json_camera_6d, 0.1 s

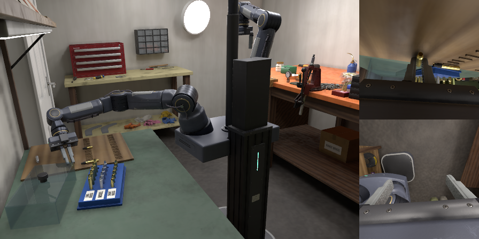R 382 -438 1720, 4 95 31, 87 -18 45, 110. L -457 175 1184, 44 83 -35, 82 -21 53, 11. Base. Camera 547, -4 -95 -31
{"right": {"position": [0.382, -0.438, 1.720], "rotation": [-0.483, -0.256, 0.837, 0.875, -0.183, 0.448], "gripper": 0.110}, "left": {"position": [-0.457, 0.175, 1.184], "rotation": [-0.367, 0.521, 0.770, 0.822, -0.206, 0.531], "gripper": 0.011}, "base": [0.000, 0.000, 0.000]}

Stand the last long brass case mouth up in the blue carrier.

{"right": {"position": [0.382, -0.438, 1.720], "rotation": [-0.483, -0.257, 0.837, 0.875, -0.182, 0.449], "gripper": 0.110}, "left": {"position": [-0.456, 0.176, 1.184], "rotation": [-0.370, 0.516, 0.772, 0.819, -0.211, 0.533], "gripper": 0.000}, "base": [0.000, 0.000, 0.000]}
